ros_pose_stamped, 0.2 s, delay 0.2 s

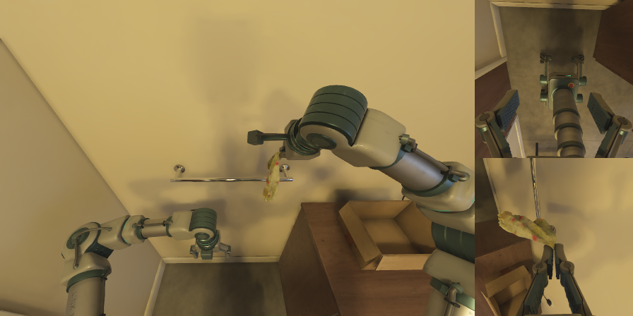R 490 -121 1311, 64 0 -77, 77 1 64, 2. L 380 93 932, 0 -1 -100, 0 -100 1, 96. Base. Head 0 40. Camera 141 5 1587, 76 0 -65, 0 -100 0
right_pose: {position: {x: 0.4901, y: -0.1212, z: 1.3115}, orientation: {x: 0.661, y: 0.668, z: 0.240, w: 0.243}}
right_gripper: {position: 0.0020}
left_pose: {position: {x: 0.3800, y: 0.0929, z: 0.9322}, orientation: {x: 1.000, y: 0.000, z: -0.001, w: 0.003}}
left_gripper: {position: 0.0960}
base: {forward: 0.0000, left: 0.0000, turn_left: 0.000}
head: {pan: -0.001, tilt: 0.698}

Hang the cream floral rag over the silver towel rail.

right_pose: {position: {x: 0.4877, y: -0.1245, z: 1.3122}, orientation: {x: 0.661, y: 0.667, z: 0.242, w: 0.242}}
right_gripper: {position: 0.0050}
left_pose: {position: {x: 0.3784, y: 0.0905, z: 0.9332}, orientation: {x: 1.000, y: 0.000, z: 0.000, w: 0.001}}
base: {forward: 0.0062, left: 0.0028, turn_left: 0.004}
